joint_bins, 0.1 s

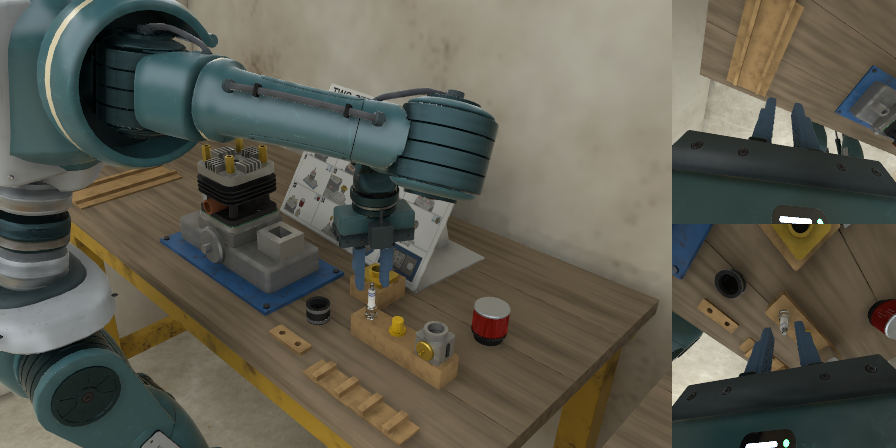R joints 80 66 -107 121 72 -71 -1, 350 -275 105, 0 0 -100, 87 -50 0, 28. L joints 102 99 -97 115 -89 95 -151, 315 471 261, 1 -1 -100, 23 -97 1, 22. Torso joints 436. Base. Camera -237 -821 619, 61 65 -46, 73 -69 0

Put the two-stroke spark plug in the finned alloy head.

123 125 126 124 124 133 128 65 128 128 128 128 128 128 128 50 128 128 128 128
